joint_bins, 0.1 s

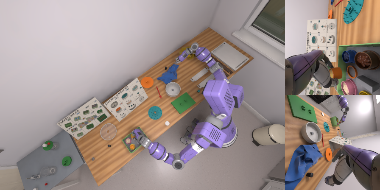R joints 78 54 -28 65 97 -82 -103, 599 -387 232, 59 -1 -81, 1 100 0, 35, tips 15 12 124, 15 81 125, 6 44 74, -10 40 66. L joints 33 58 5 92 61 -57 -65, 543 501 151, 46 50 -73, -68 73 7, 20, tips 14 -22 124, 16 -69 125, 7 -45 62, -11 -43 56. Torso joints 479. Base. Camera 283 511 1471, 29 -27 -92, -81 -57 -9

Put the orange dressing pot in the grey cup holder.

128 128 128 128 128 128 128 95 128 128 128 128 128 128 128 128 128 128 128 128 128 128 128 127 128 128 127 13 128 128 128 128 128 128 128 128 128 128 128 128 128 128 128 128
